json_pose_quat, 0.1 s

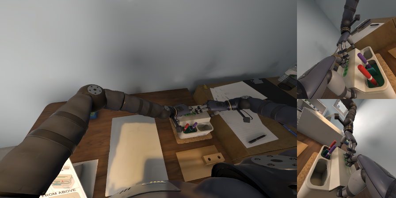R 406 -430 125, 14 34 -93, 31 87 37, 80, tips 14 -3 124, 24 92 125, 6 93 125, -10 40 66, -21 39 60. L 413 -303 126, 11 -36 -93, -24 89 -37, 81, tips 14 4 124, 23 -92 126, 6 -92 125, -10 -40 66, -22 -39 59. Base. Head -11 49. Camera 126 -15 680, 65 -12 -75, -19 -98 0
{"right": {"position": [0.406, -0.430, 0.125], "rotation": [0.040, 0.170, 0.967, 0.184], "gripper": 0.080, "thumb": [0.014, -0.003, 0.124], "index": [0.024, 0.092, 0.125], "middle": [0.006, 0.093, 0.125], "ring": [-0.010, 0.040, 0.066], "little": [-0.021, 0.039, 0.060]}, "left": {"position": [0.413, -0.303, 0.126], "rotation": [0.029, -0.131, 0.973, -0.188], "gripper": 0.081, "thumb": [0.014, 0.004, 0.124], "index": [0.023, -0.092, 0.126], "middle": [0.006, -0.092, 0.125], "ring": [-0.010, -0.040, 0.066], "little": [-0.022, -0.039, 0.059]}, "base": [0.000, 0.000, 0.000], "head": [-0.188, 0.851]}

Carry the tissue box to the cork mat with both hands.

{"right": {"position": [0.406, -0.418, 0.126], "rotation": [0.036, 0.171, 0.965, 0.197], "gripper": 0.066, "thumb": [0.023, 0.027, 0.124], "ring": [-0.010, 0.041, 0.065]}, "left": {"position": [0.410, -0.310, 0.127], "rotation": [0.026, -0.134, 0.971, -0.198], "gripper": 0.065, "thumb": [0.024, -0.029, 0.123], "index": [0.023, -0.093, 0.126], "middle": [0.007, -0.092, 0.125], "little": [-0.021, -0.039, 0.059]}, "base": [0.000, 0.000, 0.001]}
